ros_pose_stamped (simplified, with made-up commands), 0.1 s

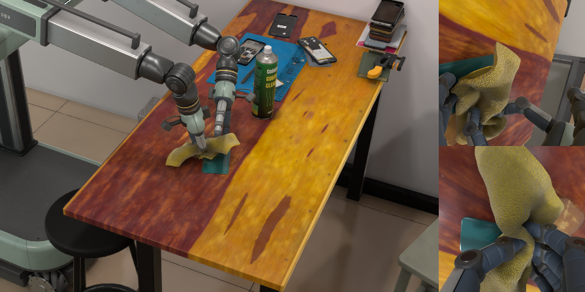R 740 -103 29, 19 17 -97, -67 74 0, 0, tips 0 7 140, 12 20 146, -12 21 146. L 779 -85 73, 25 -73 -63, 20 -60 78, 126, tips 0 75 145, 12 -74 147, -12 -74 146. Camera 1396 -1474 1254, -32 71 -62, 90 43 3
right_pose: {position: {x: 0.7401, y: -0.1033, z: 0.0286}, orientation: {x: -0.355, y: 0.926, z: 0.048, w: 0.119}}
right_gripper: {position: 0.0000}
right_thumb: {thumb_x: 0.0000, thumb_y: 0.0071, thumb_z: 0.1404}
right_index: {index_x: 0.0115, index_y: 0.0203, index_z: 0.1458}
right_middle: {middle_x: -0.0115, middle_y: 0.0214, middle_z: 0.1457}
left_pose: {position: {x: 0.7791, y: -0.0850, z: 0.0731}, orientation: {x: 0.891, y: 0.147, z: 0.071, w: 0.424}}
left_gripper: {position: 0.1261}
left_thumb: {thumb_x: 0.0000, thumb_y: 0.0752, thumb_z: 0.1454}
left_index: {index_x: 0.0115, index_y: -0.0735, index_z: 0.1467}
left_middle: {middle_x: -0.0115, middle_y: -0.0736, middle_z: 0.1465}

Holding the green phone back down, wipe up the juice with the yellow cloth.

right_pose: {position: {x: 0.7386, y: -0.0975, z: 0.0271}, orientation: {x: -0.355, y: 0.926, z: 0.048, w: 0.118}}
right_thumb: {thumb_x: 0.0000, thumb_y: 0.0232, thumb_z: 0.1288}
right_index: {index_x: 0.0115, index_y: 0.0002, index_z: 0.1384}
right_middle: {middle_x: -0.0115, middle_y: 0.0042, middle_z: 0.1391}
left_pose: {position: {x: 0.7788, y: -0.0850, z: 0.0662}, orientation: {x: 0.889, y: 0.147, z: 0.070, w: 0.429}}
left_index: {index_x: 0.0115, index_y: -0.0843, index_z: 0.1418}
left_middle: {middle_x: -0.0115, middle_y: -0.0847, middle_z: 0.1410}
